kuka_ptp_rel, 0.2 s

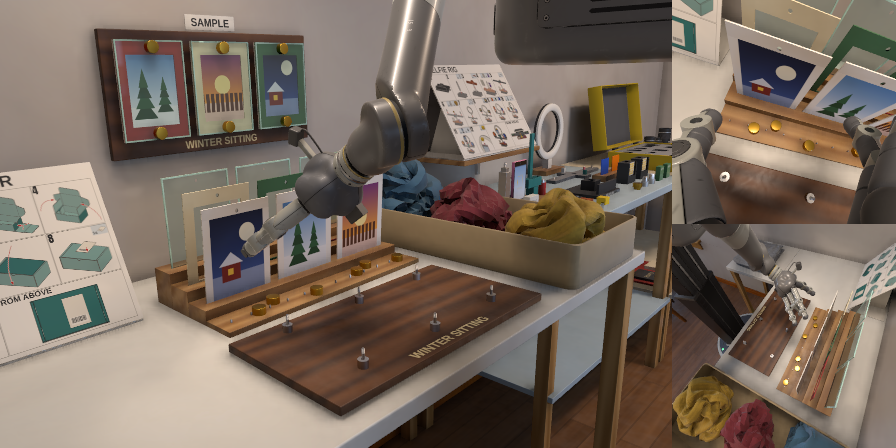R joints 45 77 31 134 28 -91 65, 552 -71 167, 79 -19 -59, -9 -98 19, 142, tips 0 -84 176, 30 123 159, 0 82 178, -30 125 157. Torso joints 985. Camera 16 666 401, 50 -83 -25, -86 -51 -3

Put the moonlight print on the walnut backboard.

PTP_REL {A1 -1.54, A2 8.86, A3 -0.94, A4 -5.99, A5 -1.36, A6 -15.57, A7 12.54}
GRIP(142.5)
